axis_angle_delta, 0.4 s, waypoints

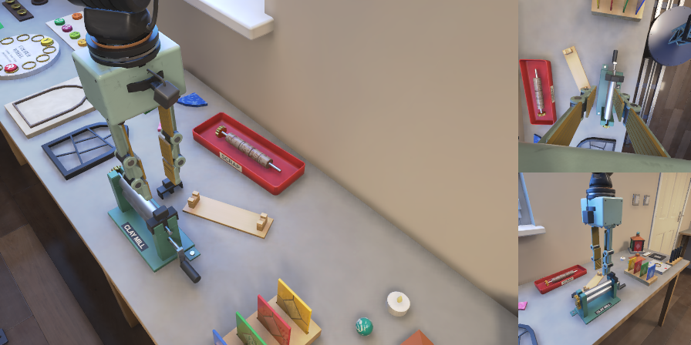R 591 403 165, 0 0 -100, -100 0 0, 44. Camera 390 -100 702, 45 53 -72, 76 -65 0

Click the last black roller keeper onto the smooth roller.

position: 4.9 7.8 -3.3; rotation: 0.79 -0.61 -0.06 0.2
